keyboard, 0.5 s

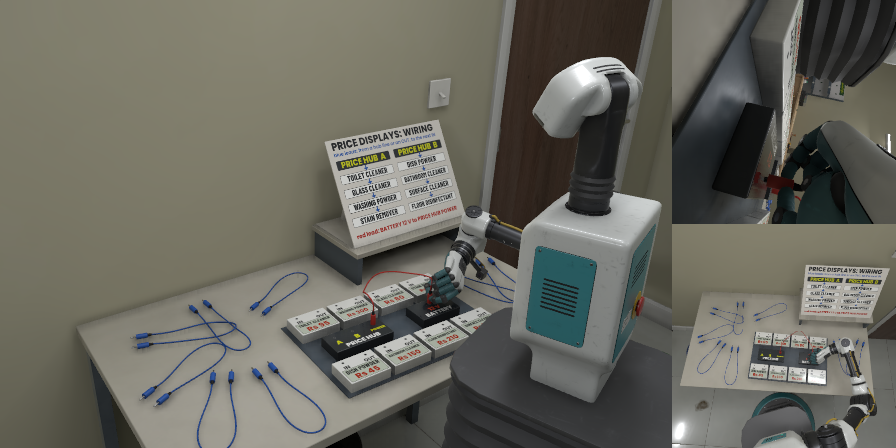R 242 850 1390, -84 50 -22, 21 -8 -97, 0, tips 15 37 105, 18 57 108, 7 45 62, -11 43 56, -22 42 51. Base. Camera 899, 1 42 91, 100 -2 0

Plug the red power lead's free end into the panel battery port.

> d1 f3 thumb 0 0 -1 index 0 -1 -1
